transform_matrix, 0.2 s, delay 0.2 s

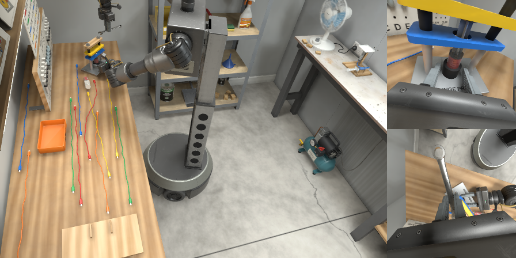R 539 -307 1075, 0 0 -100, -75 66 0, 13. L 592 -185 887, 76 -55 -34, -59 -81 0, 50. Base. Camera 42 1392 2050, -6 -68 -73, -99 -4 12
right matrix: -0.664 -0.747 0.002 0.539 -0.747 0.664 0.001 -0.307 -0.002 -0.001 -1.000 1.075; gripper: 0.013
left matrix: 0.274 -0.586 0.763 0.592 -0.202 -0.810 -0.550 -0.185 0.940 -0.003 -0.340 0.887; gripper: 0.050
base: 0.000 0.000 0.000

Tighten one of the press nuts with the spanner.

right matrix: -0.671 -0.742 0.002 0.540 -0.742 0.671 -0.008 -0.299 0.005 -0.006 -1.000 1.062; gripper: 0.007
left matrix: 0.278 -0.585 0.762 0.602 -0.203 -0.811 -0.549 -0.192 0.939 -0.002 -0.344 0.887; gripper: 0.025
